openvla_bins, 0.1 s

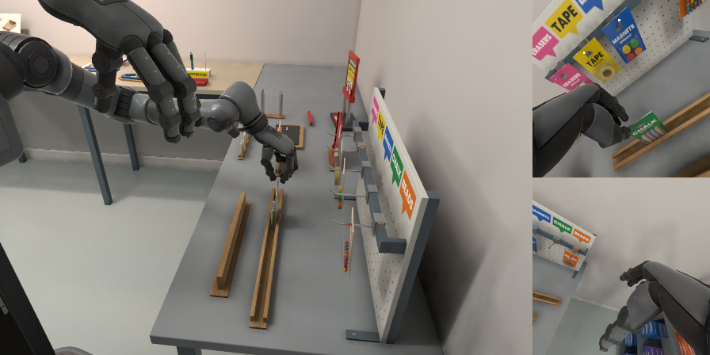R -134 -74 402, -1 85 53, 92 21 -32, 96, tips 17 -13 122, 29 106 123, 6 107 125, -18 107 121. L 31 -4 952, -2 85 53, -99 -7 8, 9, tips 17 -34 124, 25 -60 125, 6 -59 124, -13 -40 67. Base. Camera 638, 1 -85 -53

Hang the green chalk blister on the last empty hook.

128 128 128 128 128 128 255 128 128 128 128 128 128 128 128 128 128 128 128 128 131 130 128 128 128 17 128 125 128 128 130 128 128 130 128 128 128 128 128 128 128
